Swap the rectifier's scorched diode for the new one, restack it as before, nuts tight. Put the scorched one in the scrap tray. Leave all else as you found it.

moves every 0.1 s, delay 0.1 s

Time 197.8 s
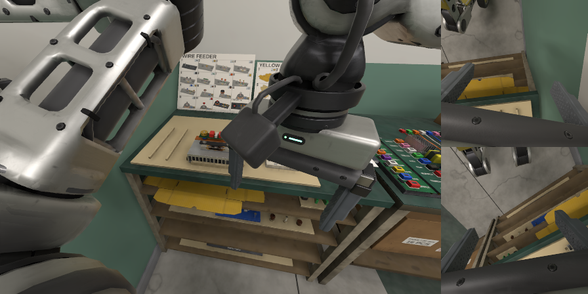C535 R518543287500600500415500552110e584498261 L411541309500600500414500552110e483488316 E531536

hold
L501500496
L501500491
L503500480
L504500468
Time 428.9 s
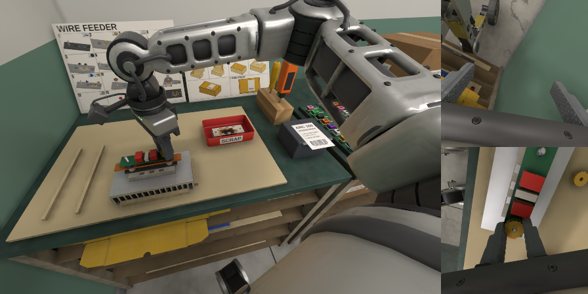C544 R465570323500600500432500573024e535509335 L420538180500600500414500449110e421473252 E470545

R500510501500519500500
R500510501500538500500
R500509501500547500500
R500509501500549500500e499497499
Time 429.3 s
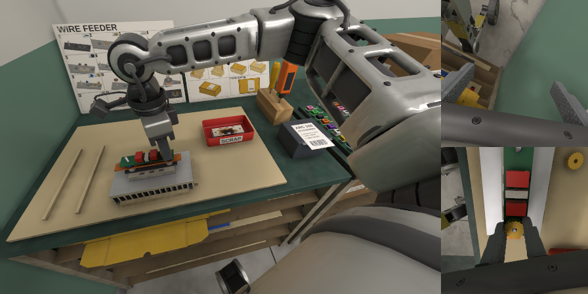C544 R464570323499600500460500592024e535509335 L420538180500600500414500449110e421473252 E470545

R500509500499550499500e497494498
R500508500499547499500e498497499
R500504500500531500500e499498499
R501499500500513500510
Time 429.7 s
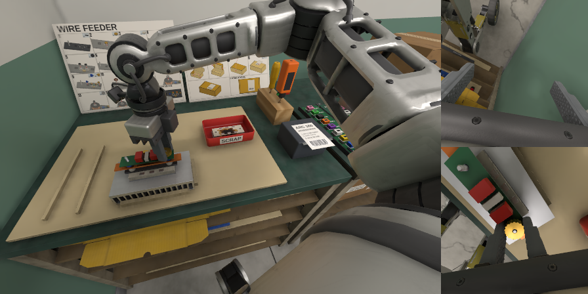C544 R464570323500600500527500596025e535506334 L420538180500600500414500449110e421473252 E470545

R501498500500503500508
hold
hold
R499500500500497500500
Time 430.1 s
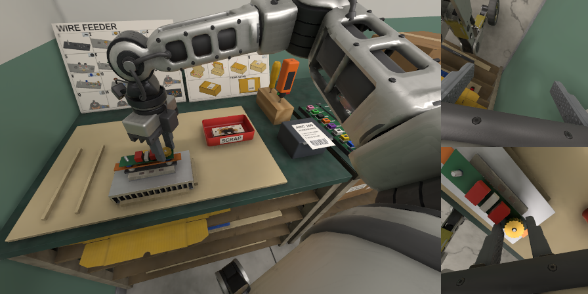C544 R465570323500600500529500596033e535505334 L420538180500600500414500449110e421473252 E470545

R500500500500481500500
R500500500500464500500
R500500500500455500500
R500500500500453500500
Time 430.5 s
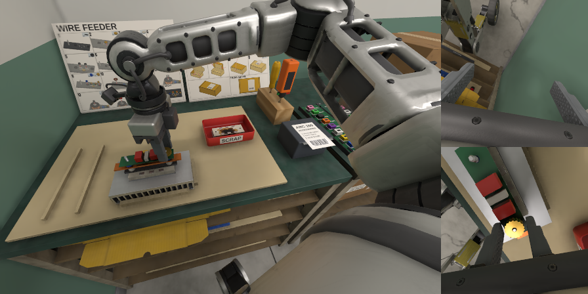C544 R465570322500600500485500599033e535507334 L420538180500600500414500449110e421473252 E470545

R500500500500452500500
R500500500500456500467e500503501
R500500500500472500500
hold
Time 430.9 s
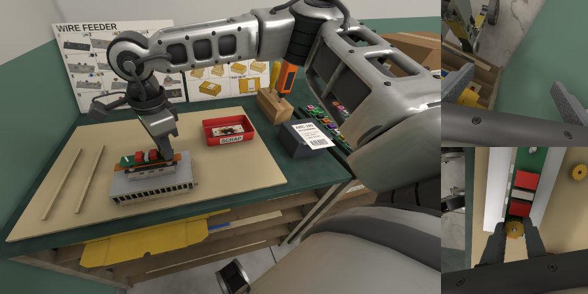C544 R465570322500600500433500575025e535509335 L420538180500600500414500449110e421473252 E470545

hold
R500501501
R500505501
R500509501500502500500
R500510501500519500500
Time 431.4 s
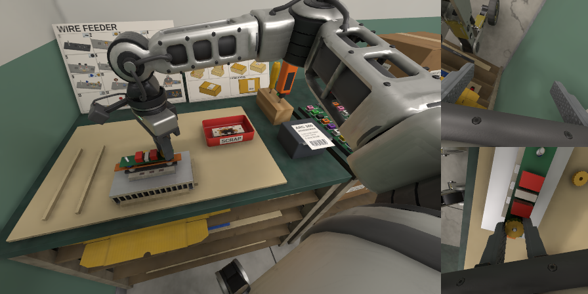C544 R464570323500600500432500574025e535509335 L420538180500600500414500449110e421473252 E470545

R500510501500538499500
R500509501500547499500
R500507500500548500500e500496499
R500507500500549500500e499493498
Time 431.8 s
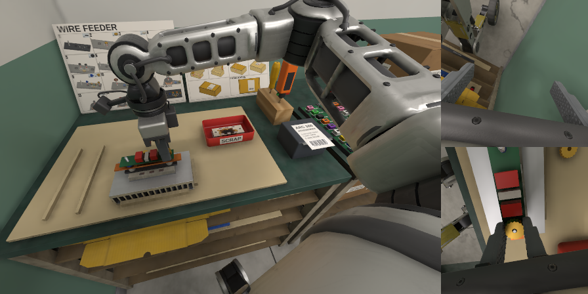C544 R464571323500600500477500597024e535509335 L420538180500600500414500449110e421473252 E470545

R500506500500546500500
R500502500500530500500
R500499500500512500510
R500498500500504500509
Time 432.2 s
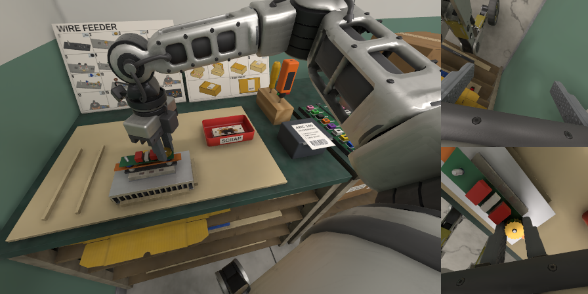C544 R465570323500600500527500596027e535506334 L420538180500600500414500449110e421473252 E470545

hold
hold
hold
hold
R500494500
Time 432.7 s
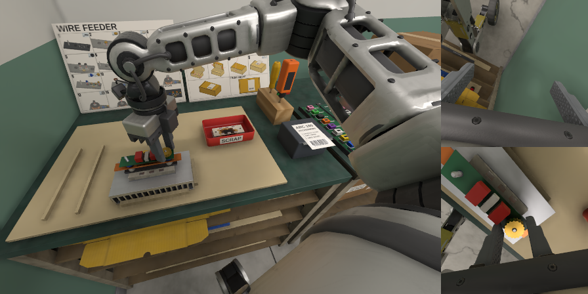C544 R465570323500600500529500596033e535505334 L420538180500600500414500449110e421473252 E470545

R499487500500499500503
R496481503500496500500
R492479507500491500500
R481484514500480500500
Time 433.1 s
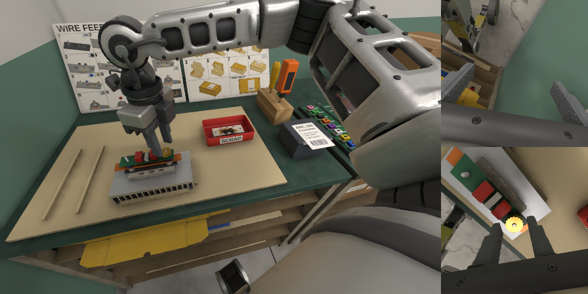C544 R463563324500600500523500597036e534503333 L420538180500600500414500449110e421473252 E470545

R472493521500468500500
R465499526500461500500
R462502529500458500500
R463509528501459500500
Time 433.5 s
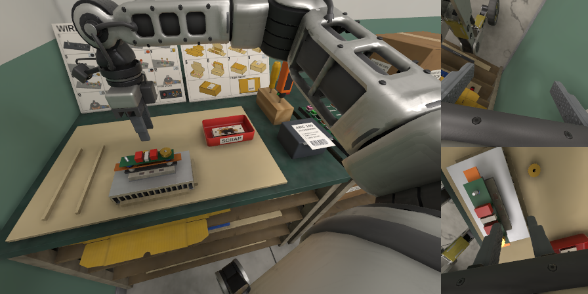C544 R451561333500600499479501598036e525505331 L420538180500600500414500449110e421473251 E470545

R466519525501462500500
R475532519501471501500
R484542513501482501500
R493545507501491500500
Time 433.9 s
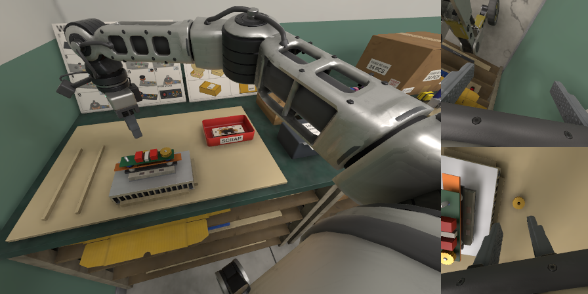C544 R439571342500600500435500576036e510513327 L420538180500600500414500449110e421473252 E470545

R497542502
R500531500
R500519499
R500508500
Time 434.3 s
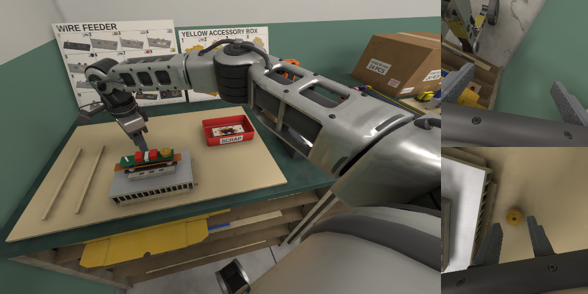C544 R438586343501600500432500573036e507522326 L420538180500600500414500449110e421473251 E470545

hold
hold
R500506500
R500512500
R500515500
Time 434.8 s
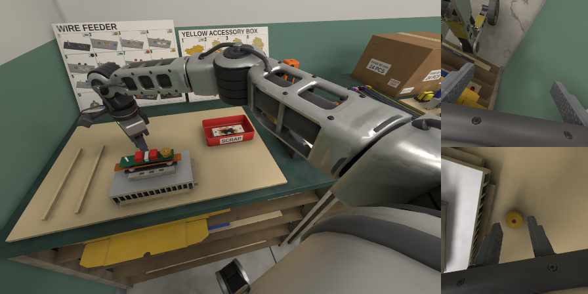C544 R437589343500600500432500573036e507525326 L420538180500600500414500449110e421473252 E470545

R500512500
R500507500
hold
R500500500
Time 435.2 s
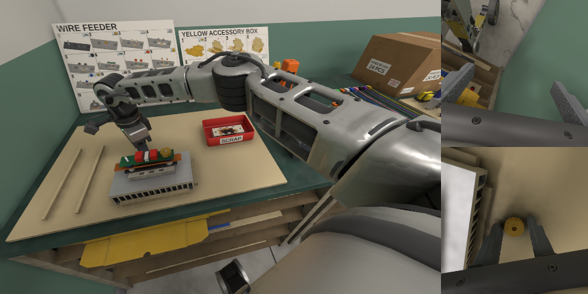C544 R437593343500600500432500573036e506527326 L420538180500600500414500449110e421473252 E470545

R500500500500500500464
hold
hold
hold
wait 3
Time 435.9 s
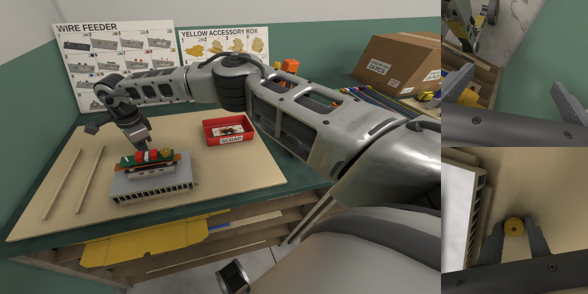C544 R437593343500600500432500573025e506527326 L420538180500600500414500449110e421473251 E470545

hold
R500499500
R500494500
R500486500
R500474500
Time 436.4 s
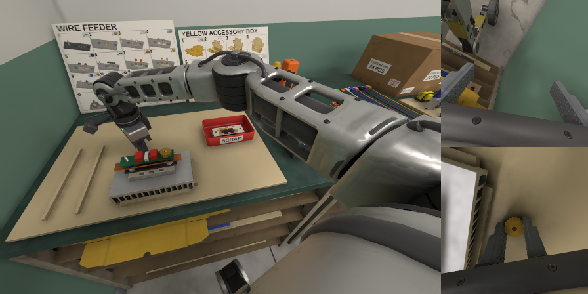C544 R437591343500600500432500573025e507526326 L420538180500600500414500449110e421473251 E470545

R500463499
R500454499
R501451497
R503455487e506473499
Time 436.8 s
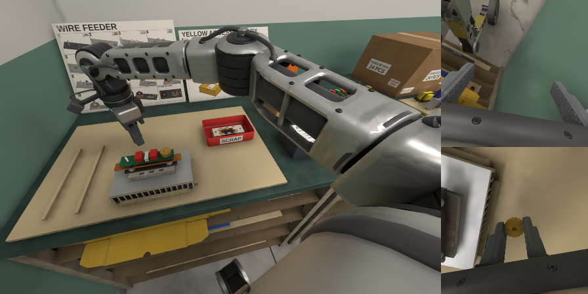C544 R438572342500600500432500573025e508516326 L420538180500600500414500449110e421473251 E470545

R505464476e509475500
R507478464
R508490456499500500500
R508497457
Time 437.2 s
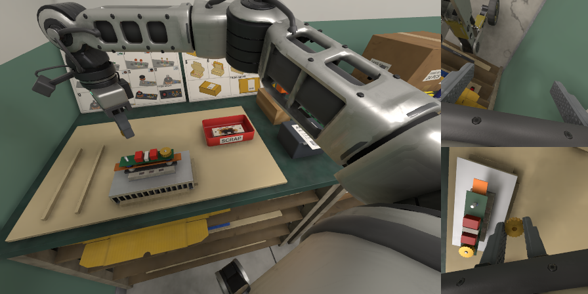C544 R440562331500600501432499573025e511509327 L420538180500600500414500449110e421473252 E470545

R507500464
R504505477
R502508489
hold
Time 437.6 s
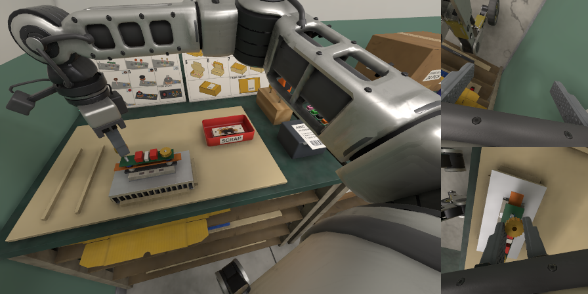C544 R442563318500600500432500573025e514507328 L420538180500600500414500449110e421473252 E470545

R500502499
hold
hold
R500502500
R500505500
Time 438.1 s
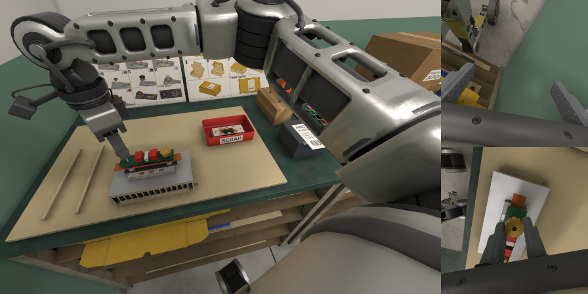C544 R442564317500600500432500573025e514507328 L420538180500600500414500449110e421473252 E470545

R501508500
R500508500
R500509501
R500510500
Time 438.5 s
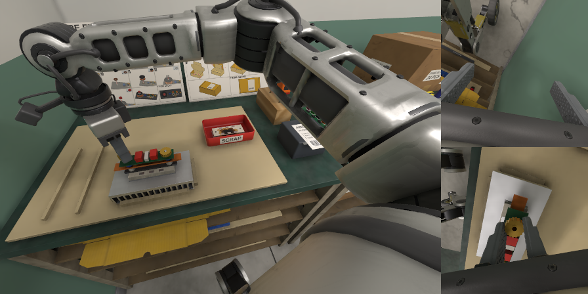C544 R442567317500600500432500573025e513509328 L420538180500600500414500449110e421473252 E470545

hold
hold
R500502501500519500500
R500502501500539500500
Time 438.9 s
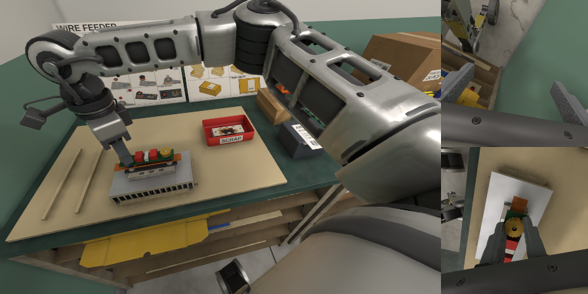C544 R442568317500600500434500575025e513510328 L420538180500600500414500449110e421473252 E470545

R500502501500547500500
R500502500500548500500
R500502500500548500500
R500502501500545500500e499493498
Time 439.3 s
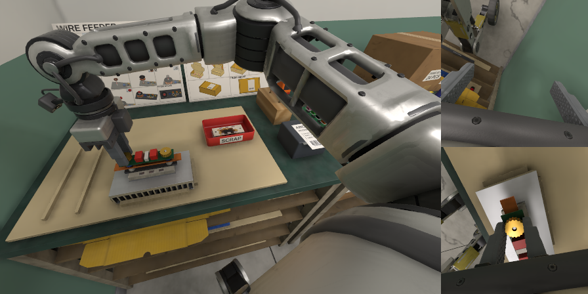C544 R442568317500600500495500600025e513508328 L420538180500600500414500449110e421473252 E470545

R500501501500529500500
R500500501500512500510
R500500501500503500508
R500500500500500500500
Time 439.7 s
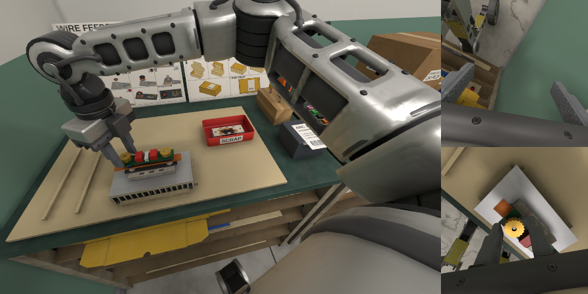C544 R442569317500600500530500596035e513506327 L420538180500600500414500449110e421473251 E470545

hold
R500498500
R500493500
R499489500500496500500
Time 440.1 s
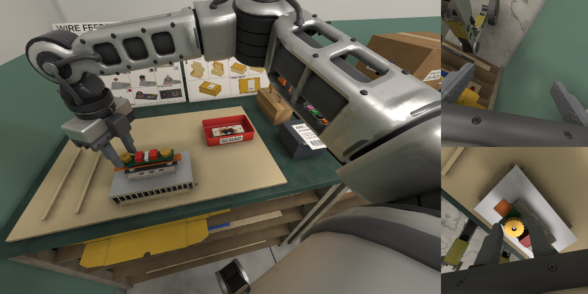C544 R442568317500600500529500596033e514506327 L420538180500600500414500449110e421473251 E470545

R499492500500475500500
R500497500500453500500
R501500500500442500500
R500500500500440500477
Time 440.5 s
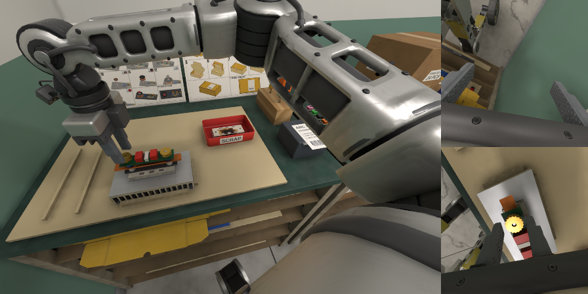C544 R442565317500600500473500596033e514507328 L420538180500600500414500449110e421473251 E470545

R500500500500440500500
R500500500500441500500
R500500500500442500500e501504501
R500501500500443500500
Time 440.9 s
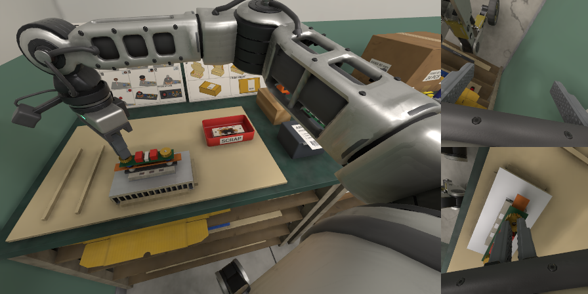C544 R442565317500600500409500542009e513510328 L420538180500600500414500449110e421473251 E470545

R500500500500443500500
R500500500500442500500
R500500500500442500500
R500500500500443500500
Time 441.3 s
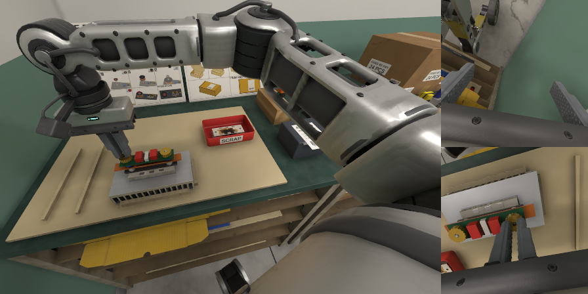C544 R442565317500600500405500469009e513512329 L420538180500600500414500449110e421473251 E470545

R500500500500443500500
R500500500500443500500e500501500
R500500500500443500500
R500501500500446500500
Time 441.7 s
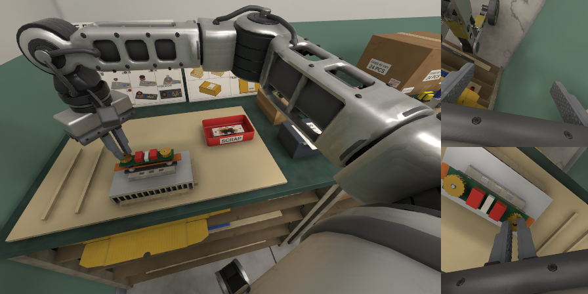C544 R442565318500600500459500409009e513513329 L420538180500600500414500449110e421473251 E470545

R500505499500466500500
R500507500500491500500
R500505500500523500500
R500505500500548500500
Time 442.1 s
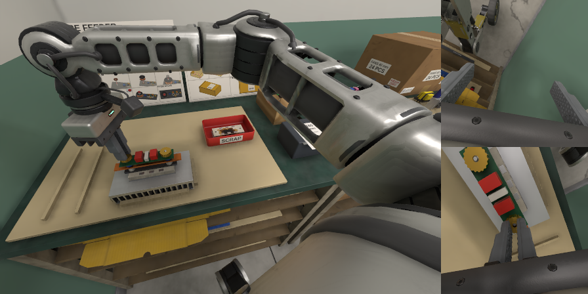C544 R442566318500600500485500401009e513515329 L420538180500600500414500449110e421473252 E470545

R500505500500559500500
R500505500500562500500
R500505500500563500500
R500505500500563500500e499495499
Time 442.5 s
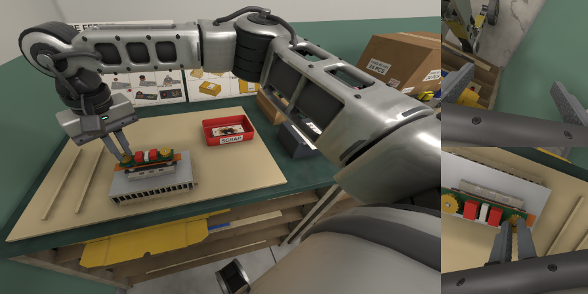C544 R442566317500600500415500448009e513513329 L420538180500600500414500449110e421473252 E470545

R500505500499562500500e500493499
R500505500499562500500e499495499
R499505500500562500500
R499505500500562500500
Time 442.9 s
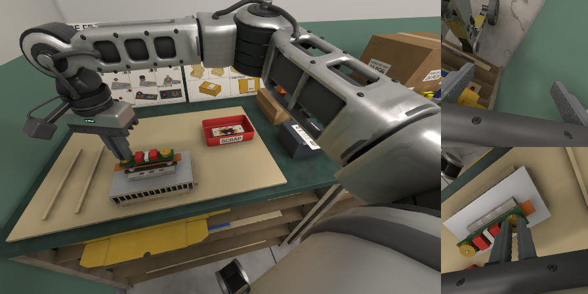C544 R442566317500600500406500534010e513511328 L420538180500600500414500449110e421473252 E470545

R499505500500563500500
R500505501500563500500
R500505501500562500500
R500505501500562500500
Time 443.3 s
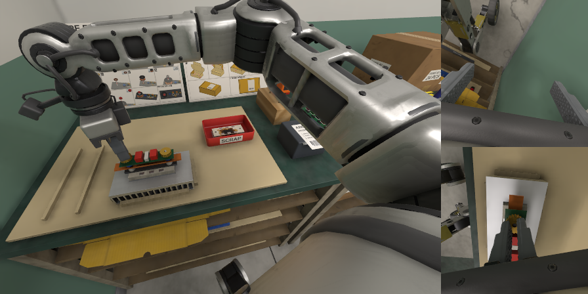C544 R442566317500600500467500595010e513509328 L420538180500600500414500449110e421473252 E470545

R500505501500563500500
R500505501500563500500
R500505501500563500500e498491497
R500505501500562500500
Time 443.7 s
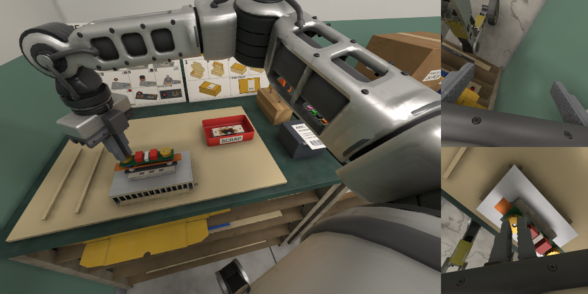C544 R442566317500600500554500584009e513505327 L420538180500600500414500449110e421473252 E470545

R500505501500562500500
R500505501500563500500
R500505501500563500500
R500505501500562500500
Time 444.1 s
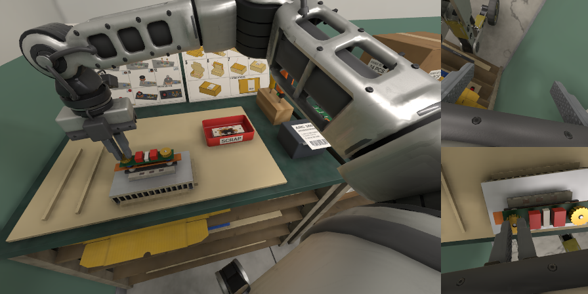C544 R442566317500600500598500521010e513503326 L420538180500600500414500449110e421473252 E470545

R500505501500562500500
R500505501500563500500
R500505501500563500500
R500505501500558500500e497488493
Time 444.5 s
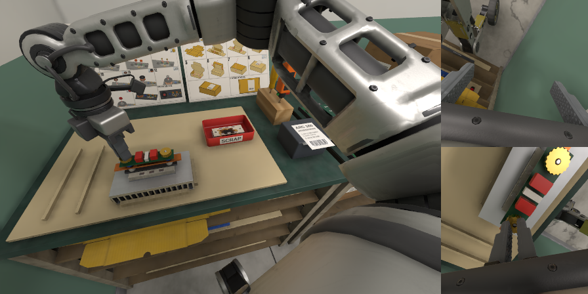C544 R442566317500600500570500429010e513498324 L420538180500600500414500449110e421473252 E470545

R500502501500537500500e499491495
R500498500500515500500
R500498500500504500500
R500498500
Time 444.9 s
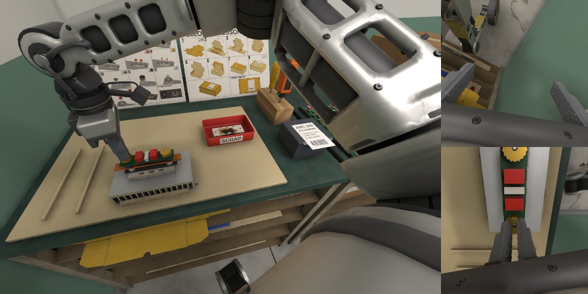C544 R442566317500600500543500410009e512495322 L420538180500600500414500449110e421473251 E470545

hold
hold
R500500500500475500500
R500500500500450500500
R500501501500440500500
